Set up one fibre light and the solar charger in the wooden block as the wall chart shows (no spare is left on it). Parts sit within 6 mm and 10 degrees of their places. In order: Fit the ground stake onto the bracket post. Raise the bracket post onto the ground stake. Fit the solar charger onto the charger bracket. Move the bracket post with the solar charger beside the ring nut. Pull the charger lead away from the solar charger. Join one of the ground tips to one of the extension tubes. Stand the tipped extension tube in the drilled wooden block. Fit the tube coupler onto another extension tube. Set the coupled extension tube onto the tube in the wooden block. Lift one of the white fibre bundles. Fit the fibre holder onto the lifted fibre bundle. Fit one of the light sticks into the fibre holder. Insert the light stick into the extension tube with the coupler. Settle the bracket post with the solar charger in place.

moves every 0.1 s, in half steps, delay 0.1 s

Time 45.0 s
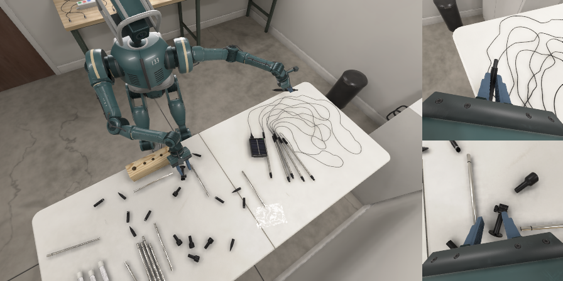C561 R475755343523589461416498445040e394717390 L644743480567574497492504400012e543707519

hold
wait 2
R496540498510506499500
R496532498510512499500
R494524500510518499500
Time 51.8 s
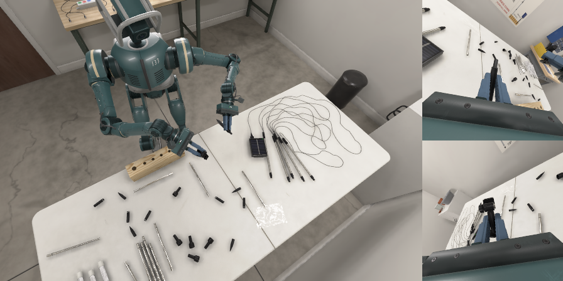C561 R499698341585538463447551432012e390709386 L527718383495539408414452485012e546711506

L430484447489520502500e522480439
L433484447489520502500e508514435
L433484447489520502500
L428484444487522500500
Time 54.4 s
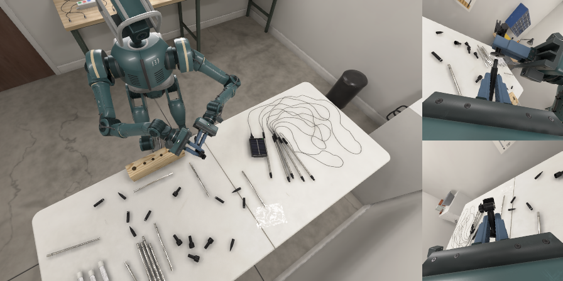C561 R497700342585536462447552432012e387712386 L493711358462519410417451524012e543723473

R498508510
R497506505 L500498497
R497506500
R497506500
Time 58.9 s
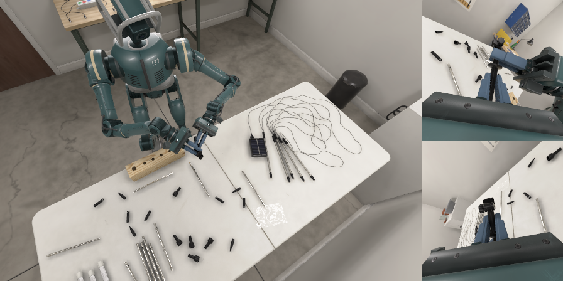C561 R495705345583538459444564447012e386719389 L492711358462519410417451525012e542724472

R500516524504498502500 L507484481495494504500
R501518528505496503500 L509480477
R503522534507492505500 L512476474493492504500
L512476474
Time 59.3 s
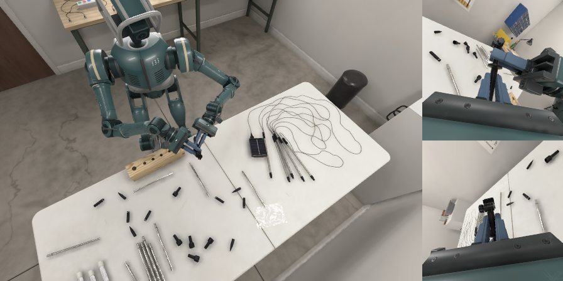C561 R494705345582538458444564448012e386719389 L491711357462519410417450525012e542725472

hold
hold
L513476475
R507514526503494503500 L513482484496494501500
R507508518 L511488491497496500500
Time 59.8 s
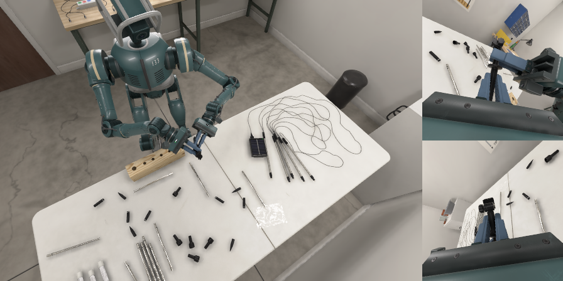C561 R495705346583538459444564447012e386719389 L492711358462519409417450524012e542725472

R505504512501496502500 L506494495500498500500
R502502506 L503496497
R501502504 L503498497
hold
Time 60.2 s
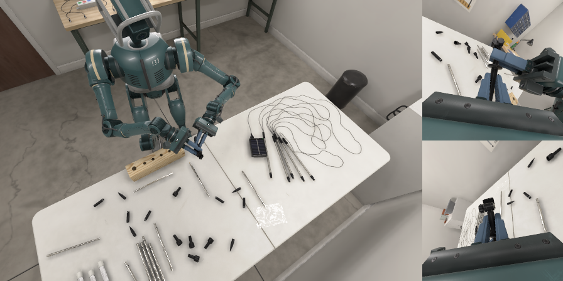C561 R495705346583538459444564447012e387718389 L492711358463519409417450524012e542724472

hold
R501500502 L501498502502500499500
R500498500 L501500504
R499496498497500500500 L500502503502502499500
R499498496
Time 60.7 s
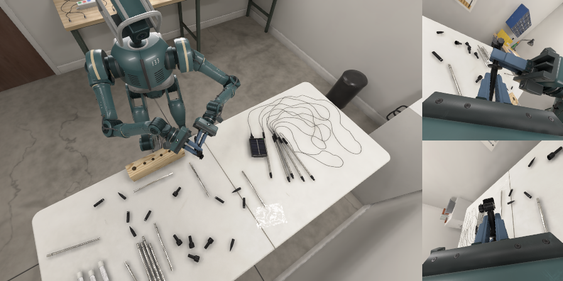C561 R495705346583539460445564447012e387718389 L493711358463519409417450523012e542724472

L500504503
hold
hold
R499498498 L498502501
R497498500500500500500 L498500501500500500528
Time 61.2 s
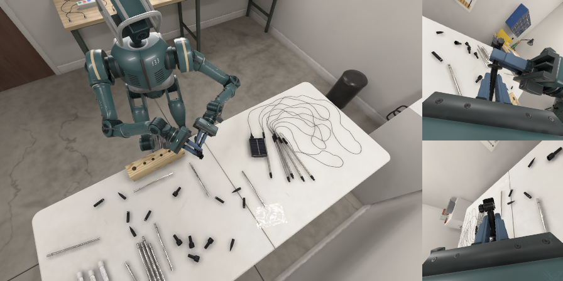C561 R495705346583538459444564447012e387719389 L493711358462519409417450524012e542724472

R498500501
L500500500
hold
hold
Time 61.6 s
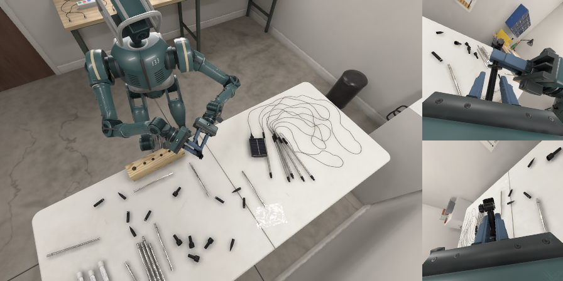C561 R495705346583538459444564447012e387719389 L493711358463519409417450524040e542724472

hold
L501500504
L508496519
L517492535501500502500
L524492546508498512503
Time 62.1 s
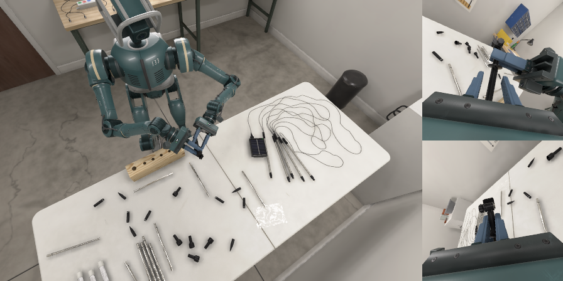C561 R495705346583538459445564447012e387719389 L494710362462520409417450524040e545721477

L528494545517492525508
L532500534531486545500
L532504522538480560504e504494526
L533508514538478562500e499502517
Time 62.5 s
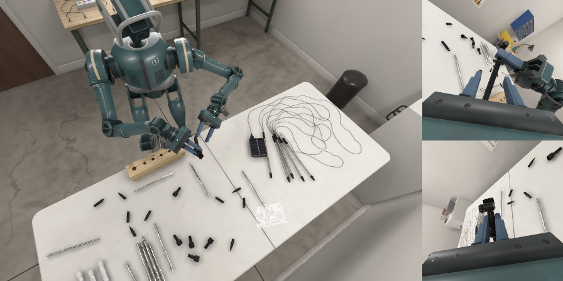C561 R495705346583538459445564447012e387719389 L500709369464525410431428508052e547716485

L533510511537478558505e499502511
L535510507535478557500
L535510504534476555504
L534510505533474554500
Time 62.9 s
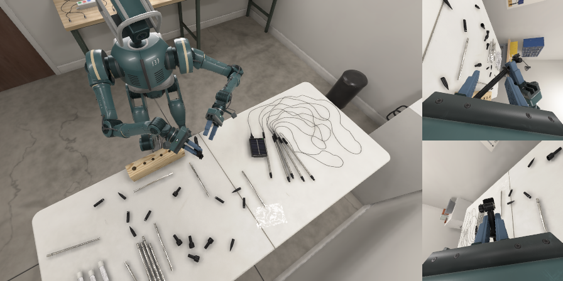C561 R495705346583538459445564447012e387719389 L508712371466534412475407474061e547717488

L534510505533472554505
L534510505533472554500
L534508505533470554504
L534508505533470554500
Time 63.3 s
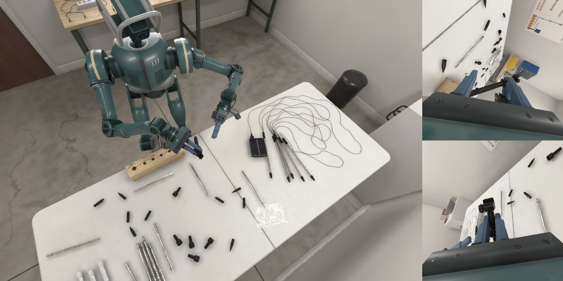C561 R495705346583538459445564447012e387719389 L515713372469541414514413454070e548716489

L534510505533468554505
L534510505532466552500
L534508505530464550504
L534510505529464552500
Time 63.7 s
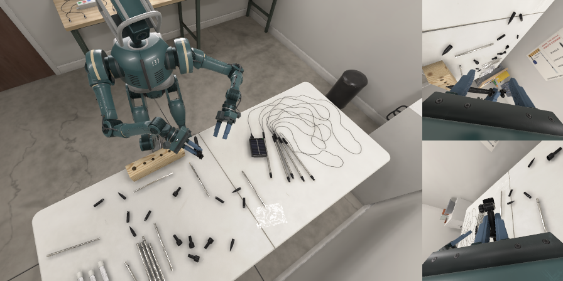C561 R495705346583538459445564447012e387719389 L522715374472548417557439445079e548715489

L534510505529462552504
L535510507530460550500
L534508505529460549505
L534510505529460549500
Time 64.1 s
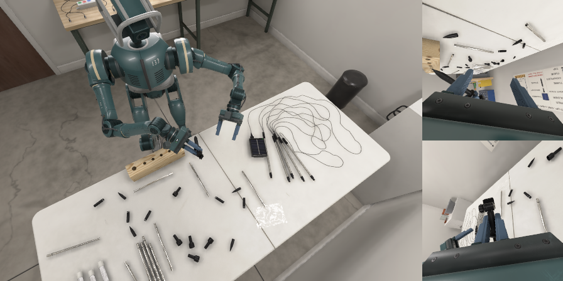C561 R495705346583538459445564447012e387719389 L529717375475555421588478457087e548714488

L532510507528458547504
L532508507526456546500
L535510507526454546505
L535510507525454547500
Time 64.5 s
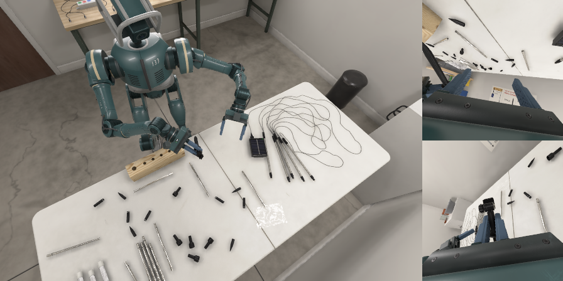C561 R495705346583538459445564447012e387719389 L537720376479563425597522492097e549713487

L531508505522458541500
L520504504514474525500
L507502502505490509500
L500502500501498502500
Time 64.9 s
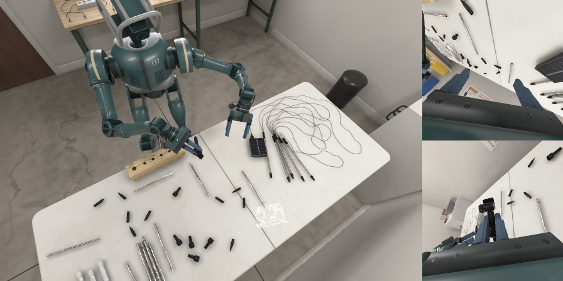C561 R495705346583538459445564447012e387719389 L542721377481567428590541514097e549712487

hold
L502500499503498503504
L515504503510480518500
L528508505517462533505
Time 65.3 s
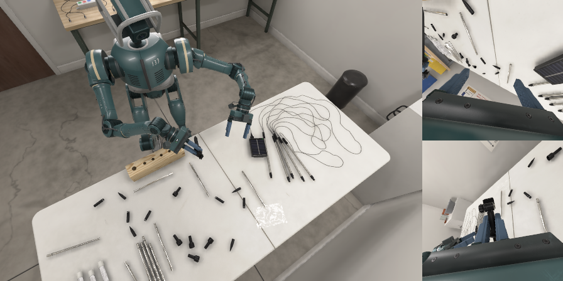C561 R495705346583538459445564447012e387719389 L542721377481567429588544517101e549712486

L535508507522452541500
L535508507524448543504
L532510507521448540500
L532510507521446540500
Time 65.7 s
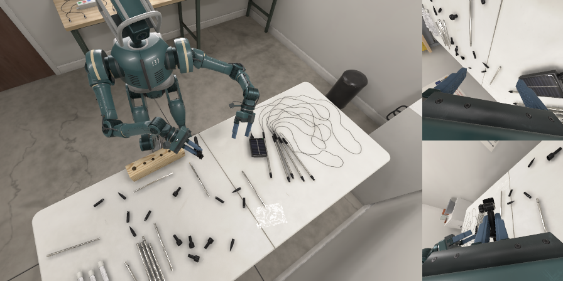C561 R495705346583538459445564447012e387719389 L549723379484573433560561552110e550711484

L535508507521446540500
L535508507520444538500
L535508507519444537500
L534508505519444537500
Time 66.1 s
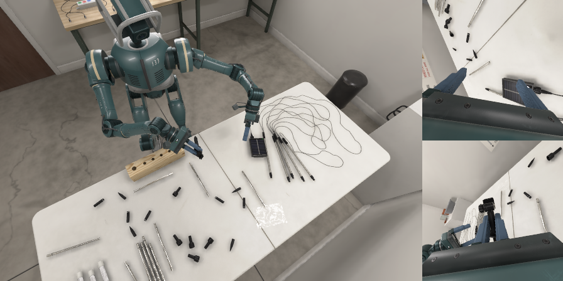C561 R495705346583538459445564447012e387719389 L557725381489579439508562578110e550711482

L534508505517444535500
L532510507519442534500
L533510508517440533500
L535508507516440531500
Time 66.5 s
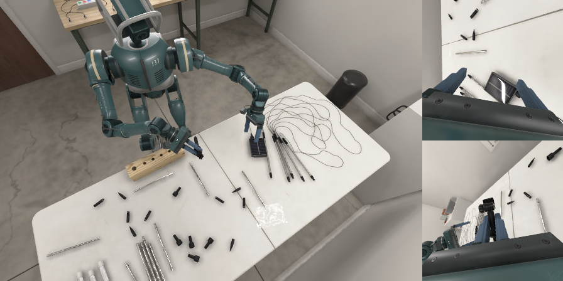C561 R495705346583538459444564447012e387719389 L564727382491583445465549580110e549711478

L535508507515440529500
L535508507515438529500
L535510507515438529500
L534510505513436528500
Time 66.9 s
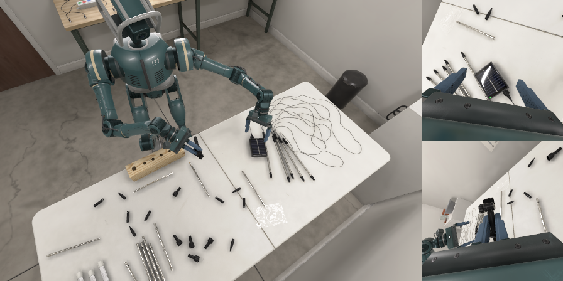C561 R495705346583538459445564447012e387719389 L571729384496587451424529558110e549710474

L531514505512434526500
L529522506512434526500
L522534507510438523500
L511542504508448519500
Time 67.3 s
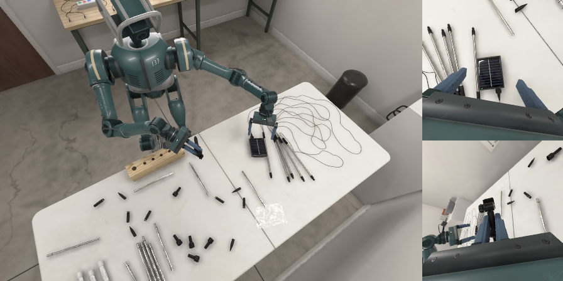C561 R495705346583538459445564447012e387719389 L578733385499591458402507516110e548712471

L506542500506468510500
L503540500
L501526502
hold
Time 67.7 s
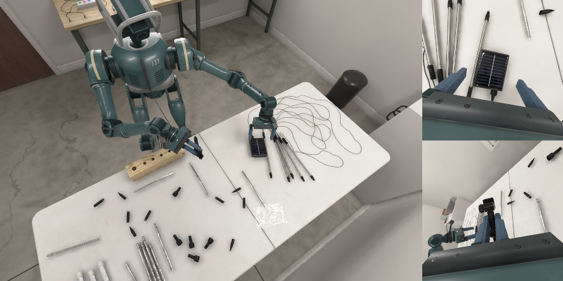C561 R495705346583538459445564447012e387719389 L579742385501592461400500497110e547714471

hold
hold
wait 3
L499514498
L499532496
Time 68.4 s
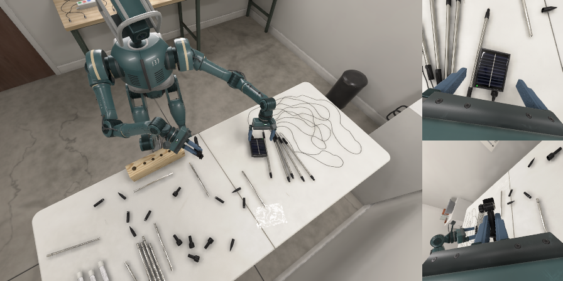C561 R495705346583538459445564447012e387719389 L579742385501592461400500497110e547715471

L499548496500498500500
L500554497500496500500
L500548497
L500538497
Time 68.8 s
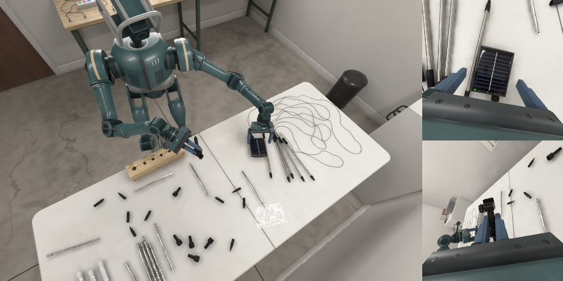C561 R495705346583538459445564447012e387719389 L579752385502592461400500495110e545719472

L500522500
hold
hold
hold
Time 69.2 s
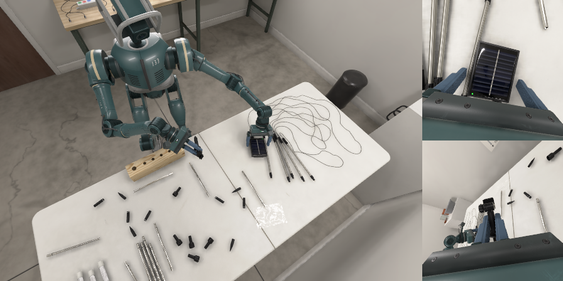C561 R495705346583538459445564447012e387719389 L579756385502592461400500495110e545720472

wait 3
L500500500500500500460
L500500500500500500460
L500500500500500500460
L500500500500500500460
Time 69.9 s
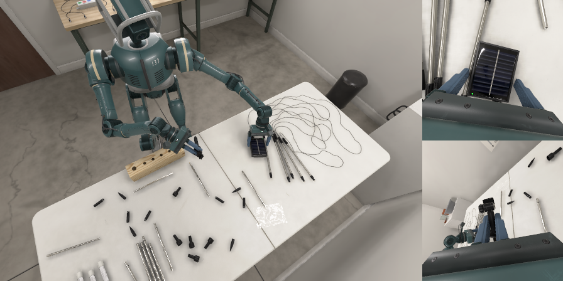C561 R495705346583538459445564447012e387719389 L579756385502592461400500495090e545720472

L500500500500500500460
L500500500500500500490
R501494502499494496500 L500488500500500500490
R500486506498486486500 L500464500500500500490
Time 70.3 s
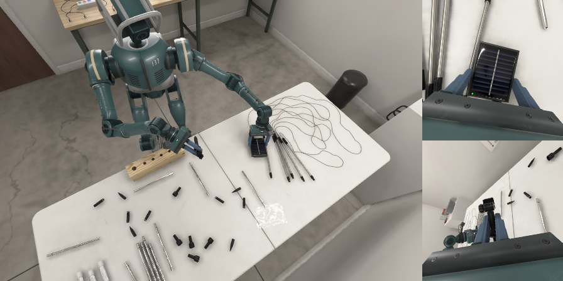C561 R495704346585536462448565445012e387719389 L579755385502592462400500496087e545719472

R498480510499478474500 L505442493496504495500
R499472514498470467500 L513432484494508487500
R500466518499466462500 L527432467488518471500
R496460520499462459500e495528515 L540434445484530453500
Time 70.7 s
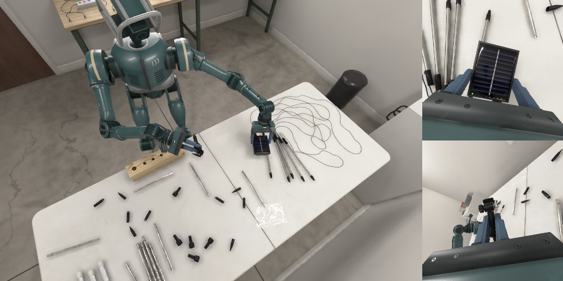C561 R495698349598513482479574436012e381722389 L583740379512589455401516505087e546715469

R493458519498460454500e521536527 L546436434482536442500
R491456521498458452500e544532533 L542440435483536441500
R490454522498458452500 L537442439486536441500
R489458520496460456500 L531442441489534441500
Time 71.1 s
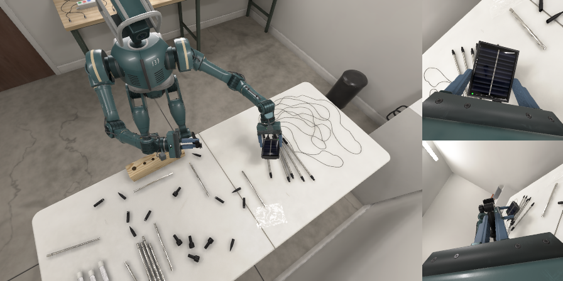C561 R493690353598483508518574435012e389728395 L591729368531576442418552524087e546712465

R489464518496466461500 L526440444490532440500
R490470513498474467500 L521434445492530438500
R494478511499482477500 L514432449492528438500e502486490
L509428450493528437500
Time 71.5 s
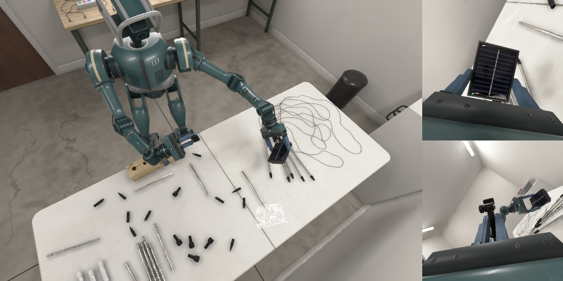C561 R491684356588461527547565441012e398725397 L596716356546554430456583535087e546710461

L503426455496528437500
L496426456498526439500
R498500501500500500500 L492424457498524436500
L486426459498522436500
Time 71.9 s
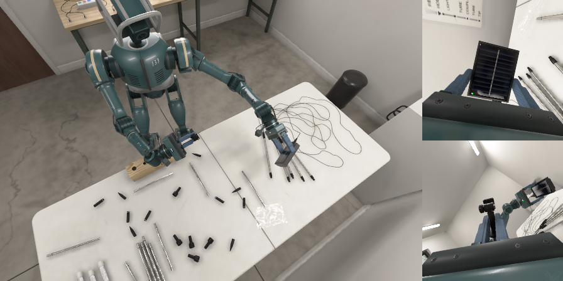C561 R491684356587460528548565441012e398725397 L595700346552530420505592538087e546707458

R500500500 L479424460498520436500
L473424463498518436500
L467426465498518436500
L463426469498516433500e501482492
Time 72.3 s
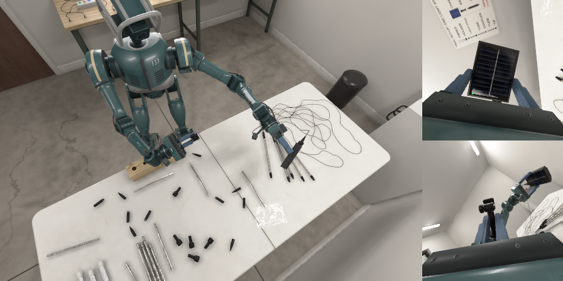C561 R491684356587460528549565441012e398725397 L589682337547502412558575532087e545705455

L457428471498514433500
L452432475499514435500
L447434475498512433500
L444436477495512433500
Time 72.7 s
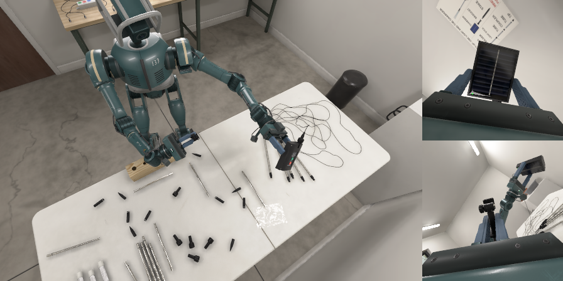C561 R491684356587460528549565441012e398725397 L580669332536484408587543526087e545701452

L438442480495510436500
L433444484494510434500
L432450485495508433500
L429454488492508433500
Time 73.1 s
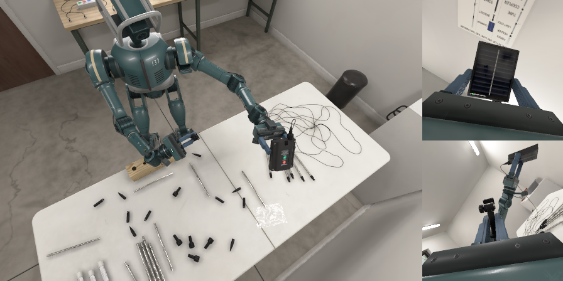C561 R491684356587460528549565441012e398725397 L564656327514466407598490518087e544699449

L427458492491506434500
L425462493489506433500
L424468494489506435500
L421476497488506434500
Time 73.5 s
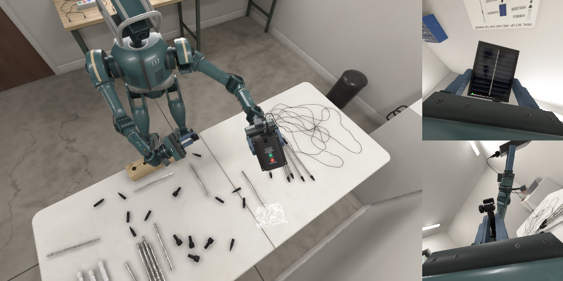C561 R491684356587460528549565441012e398725397 L550650326493459409585450516087e542699445

L421482500486506435500
L419486501485506434500
L423490503485506436500
L423496506484508435500
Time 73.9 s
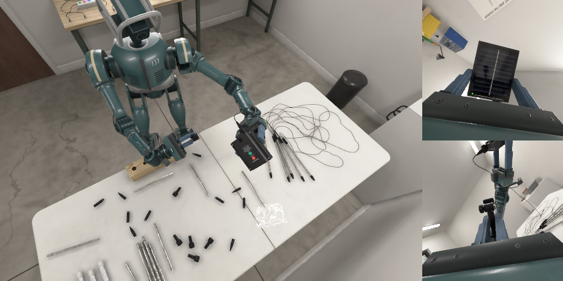C561 R491684356587460528549565441012e398725397 L533647326469460414553418519087e540698442

L424504507482508436500
L426510509482508436500
L428514509481508438500
L431520512478510437500
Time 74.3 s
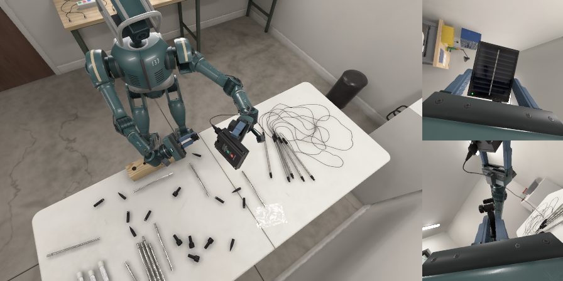C561 R491684356587460528549565441012e398725397 L517649327446470421511405529087e538696439

L434530515476512436500
L436538521477514433500
L440544525478514435500
L451550532479514445500
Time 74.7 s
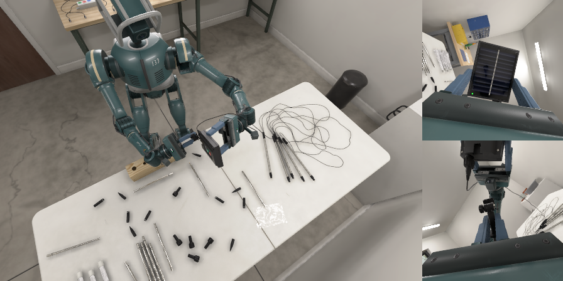C561 R491684356587460528549565441012e398725397 L503657331428489431469416546087e537694437

L465548533485512461500
L482538531492506481500
L494524524
L500510513500500500500
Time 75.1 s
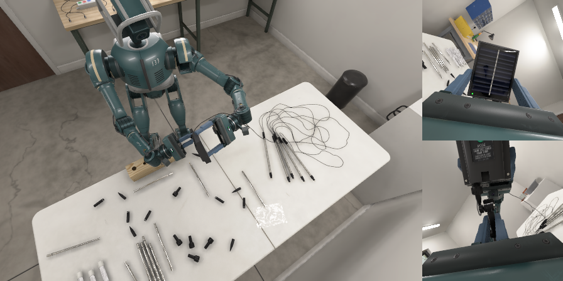C561 R491684356587460528549565441012e398725397 L498666338423498436457427553087e540697442

hold
hold
hold
hold
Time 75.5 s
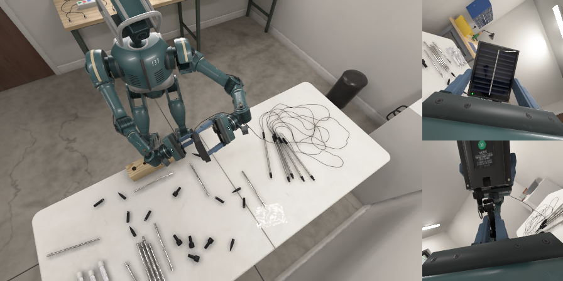C561 R491684356587460528548565441012e398725397 L498666338423498436457427553087e540697442

hold
hold
hold
hold
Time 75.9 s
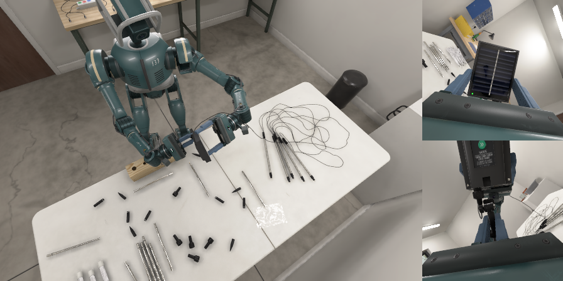C561 R491684356587460528549565441012e398725397 L498666338423498436457427553087e540697442

hold
hold
hold
L506504516502498499500
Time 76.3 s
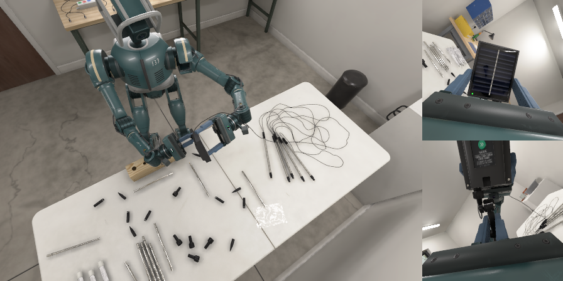C561 R491684356587460528549565441012e398725397 L498666338423498436457427553087e540697442

L511506528502496496500
L510504523
hold
hold
